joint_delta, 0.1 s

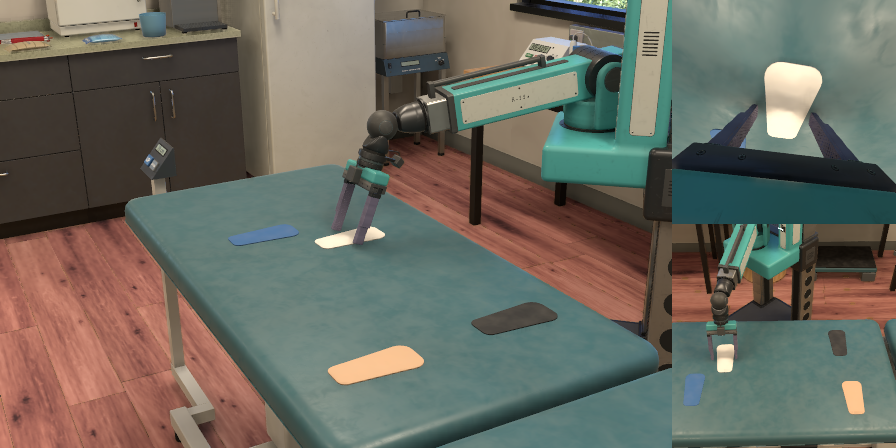R joints -32 81 32 7 -60 -18, 582 360 16, 25 28 -93, -73 68 0, 96. Torso joints 529. Camera -41 2218 799, 31 -88 -36, -95 -32 -3

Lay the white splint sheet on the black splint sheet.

R500500500500500500475
